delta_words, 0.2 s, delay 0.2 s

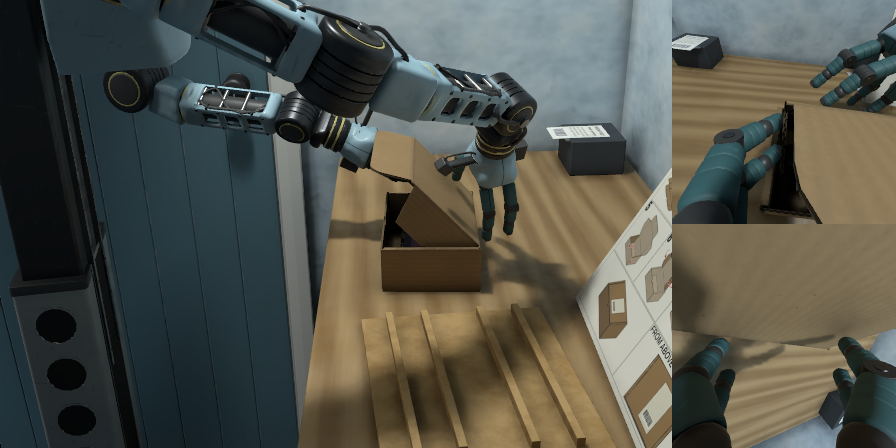R 209 507 1214, -4 86 51, -27 -50 82, 108, tips 18 -62 131, 19 62 131, -19 61 131, -19 -62 131. L 113 486 1322, 90 44 -4, -1 -9 -100, 0, tips 19 7 130, 19 -6 131, -19 -8 130, -19 5 131. Base. Camera 610, -2 40 91, 100 5 0

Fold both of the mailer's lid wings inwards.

R left 3 down 5 near 1 tipaway 0 open 1t500500500i500500500m500500500r500501500 L right 1 down 1 tipaway 0t500486493i500523486m500522488r500480489 B500500500
